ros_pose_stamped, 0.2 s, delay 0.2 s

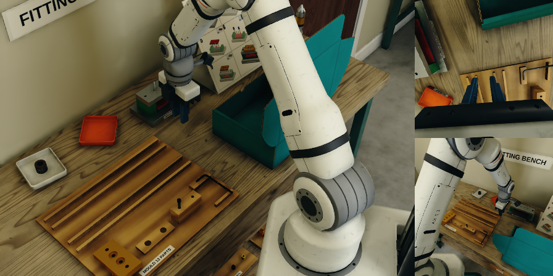R 445 -342 983, 1 -1 -100, -81 58 -1, 24. Base. Camera 137 646 1913, 17 -69 -70, -97 -23 0
pose: {position: {x: 0.4451, y: -0.3421, z: 0.9831}, orientation: {x: -0.458, y: 0.889, z: -0.007, w: 0.000}}
gripper: {position: 0.0236}
base: {forward: 0.0000, left: 0.0000, turn_left: 0.000}

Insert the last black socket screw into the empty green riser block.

pose: {position: {x: 0.4184, y: -0.2413, z: 0.9735}, orientation: {x: -0.475, y: 0.880, z: -0.003, w: 0.001}}
